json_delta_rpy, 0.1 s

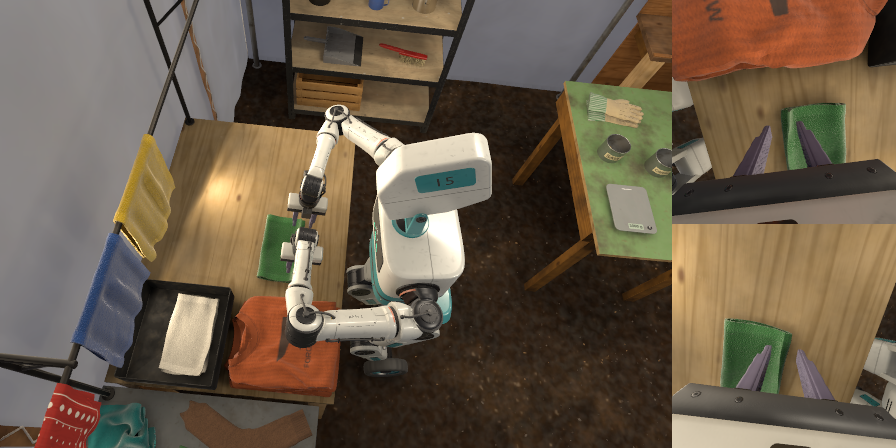R 362 -195 857, 12 -1 -99, -99 8 -12, 47. L 381 -16 857, 13 -1 -99, 99 -9 13, 47. Base. Camera 346 544 2304, -6 -45 -89, -100 3 6

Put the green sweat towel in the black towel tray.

{"right": {"position": {"x": 1.9, "y": -1.5, "z": -6.5}, "rotation": {"roll": 0.2, "pitch": -0.7, "yaw": -0.7}}, "left": {"position": {"x": 2.3, "y": -2.4, "z": -5.9}, "rotation": {"roll": 0.1, "pitch": -0.7, "yaw": -0.6}}}
